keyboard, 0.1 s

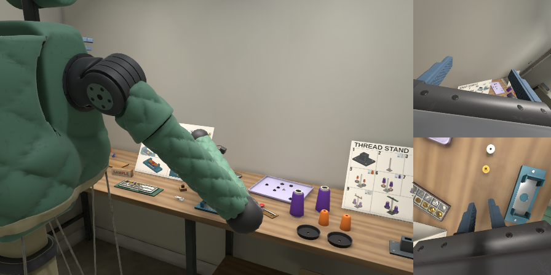R 34 621 1381, 32 95 0, -1 0 -100, 25. L -599 32 1768, 92 12 37, 39 -33 -86, 110. Base. Camera 711, 0 29 96, 100 1 0

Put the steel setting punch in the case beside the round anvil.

R> d15 f1 s7 e4 j1
